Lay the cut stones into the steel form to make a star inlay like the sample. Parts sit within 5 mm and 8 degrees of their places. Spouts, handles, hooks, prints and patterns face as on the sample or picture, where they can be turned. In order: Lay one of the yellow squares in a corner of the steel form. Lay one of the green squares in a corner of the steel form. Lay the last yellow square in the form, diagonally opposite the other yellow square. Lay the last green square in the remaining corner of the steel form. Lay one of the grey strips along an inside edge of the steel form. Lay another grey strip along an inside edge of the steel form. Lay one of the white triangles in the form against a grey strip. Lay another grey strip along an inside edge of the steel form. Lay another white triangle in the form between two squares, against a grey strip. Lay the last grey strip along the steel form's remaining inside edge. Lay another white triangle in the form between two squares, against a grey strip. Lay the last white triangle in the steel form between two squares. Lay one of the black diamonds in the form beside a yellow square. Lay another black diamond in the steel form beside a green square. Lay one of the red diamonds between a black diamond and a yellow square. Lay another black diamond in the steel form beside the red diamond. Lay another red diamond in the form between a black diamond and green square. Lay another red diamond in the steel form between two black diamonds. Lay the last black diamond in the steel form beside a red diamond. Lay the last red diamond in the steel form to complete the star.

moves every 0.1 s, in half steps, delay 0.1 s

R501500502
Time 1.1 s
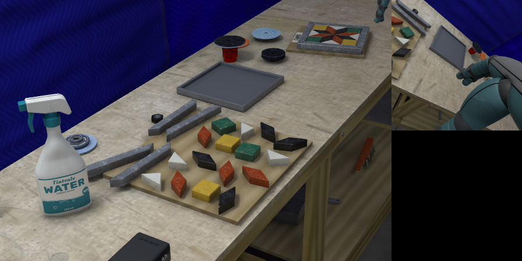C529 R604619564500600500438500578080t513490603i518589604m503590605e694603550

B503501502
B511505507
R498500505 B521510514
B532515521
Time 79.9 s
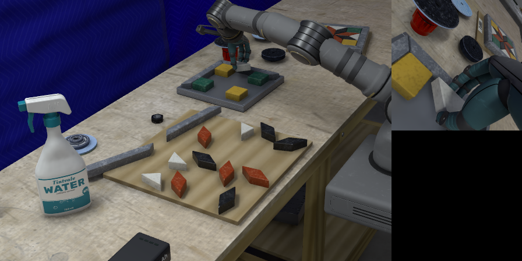C529 R526687678500600500558500581027t513520604i520559605m505559605e563639594

R501520498
R501524498
R500524500
R502520501
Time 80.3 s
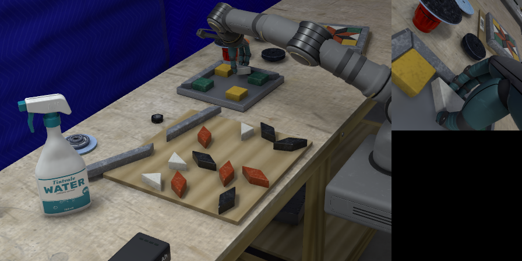C529 R526691677499600501558500581027t513520604i520559605m505559605e563640593

R502516501
R502510501
hold
hold
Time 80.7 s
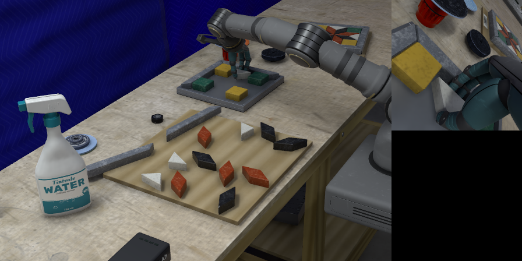C529 R526694677499600501558500581027t513520604i520559605m505559605e562640593

hold
R500500500t500509498i500495499m500496499
R500502500t500503500i500498500m500499500
Rt500499500i500501500m500501500
R502502501t500499500i500502500m500501500
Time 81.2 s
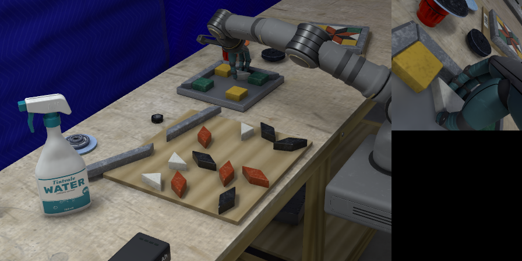C529 R526694677499600501558500581029t513518605i520560606m505560605e562641593

R500500500504500498500t500498500i500502500m500502500
R500498500509500494500i500502500m500502500
R500496497517500488500m500502500
R498494496523500482500
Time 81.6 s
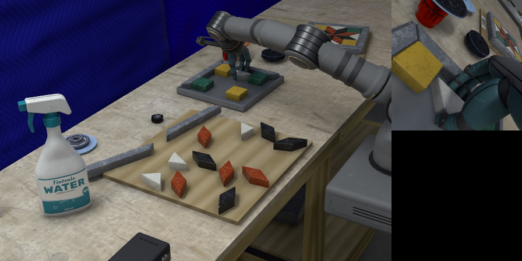C529 R526694677503600506558494581032t512517605i520562606m505562605e561641591

R496492495528500479500t500499500i500501500
R498492496530500480500
R502494504521500486500
R509498514510500493500
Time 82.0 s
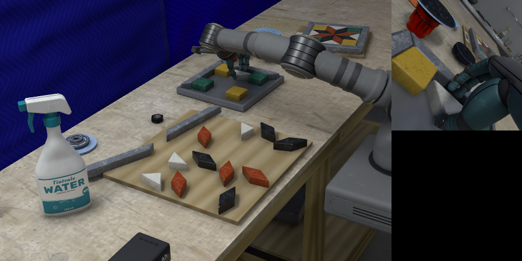C529 R526693677515596523556473578034t512516605i520563606m505562605e558645585

R514498521
R516500522
R513500520
R511500516
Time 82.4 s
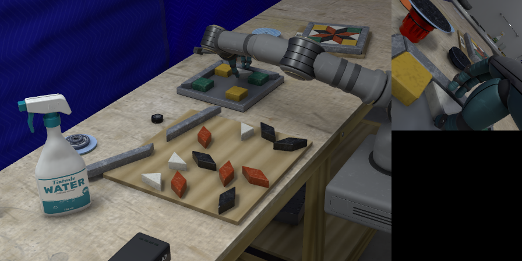C529 R529693681516596524556471578034t512516605i520563606m505562605e558646587

R507500510
hold
hold
hold
R498498496
